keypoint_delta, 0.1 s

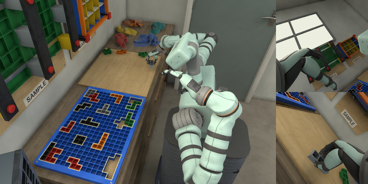R 114 876 1352, 1 100 1, -100 1 8, 19, tips 13 22 104, 18 54 105, 3 54 106. L 134 479 615, -51 58 64, 59 77 -23, 81, tips 13 10 103, 18 -89 104, 3 -90 105. Base. Camera 954, 1 65 76, 100 -2 0

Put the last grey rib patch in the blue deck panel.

R488500465485501503515500493t501516495i499491498m501494498 L500500500 B500500500
